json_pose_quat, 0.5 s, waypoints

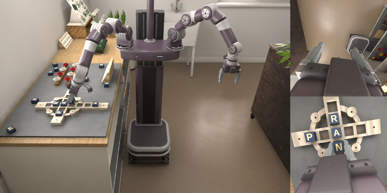R 505 -500 91, -8 -46 -89, -100 -1 9, 35. L 398 503 160, 0 0 -100, 0 -100 0, 94. Base. Camera 1763 -27 932, -84 0 -55, -1 100 0
{"right": {"position": [0.505, -0.500, 0.091], "rotation": [0.196, 0.698, -0.675, 0.136], "gripper": 0.035}, "left": {"position": [0.398, 0.503, 0.160], "rotation": [0.001, 1.000, 0.000, -0.001], "gripper": 0.094}, "base": [0.000, 0.000, 0.000]}

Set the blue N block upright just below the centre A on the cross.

{"right": {"position": [0.509, -0.503, 0.072], "rotation": [0.192, 0.698, -0.676, 0.137], "gripper": 0.025}}
